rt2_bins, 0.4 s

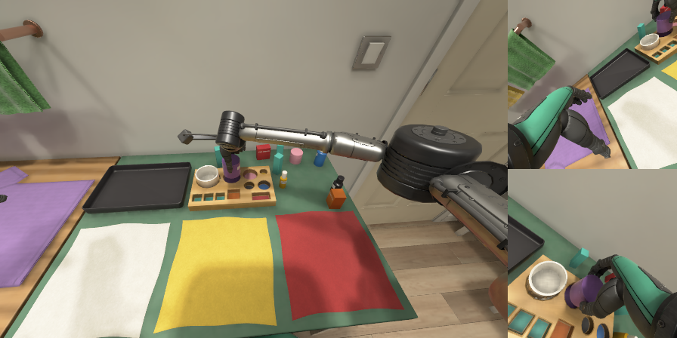R 602 26 878, 6 0 -100, 100 1 6, 50, tips 15 11 124, 24 76 125, 6 77 125, -10 43 56, -22 42 51. L 330 432 1009, -1 1 -100, -100 0 1, 96, tips 15 12 123, 21 -106 124, 4 -106 125, -13 -107 122, -28 -104 102. Base. Head -5 36. Camera 150 -7 1281, 71 -7 -70, -9 -100 1

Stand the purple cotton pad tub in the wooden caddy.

0 126 129 124 128 128 128 160 128 128 128 128 128 128 128 128 128 128 128 128 128 128 128 128 128 128 128 128 128 0 128 128 128 128 128 128 128 128 128 128 128 128 128 128 128 128 128 128 128 128
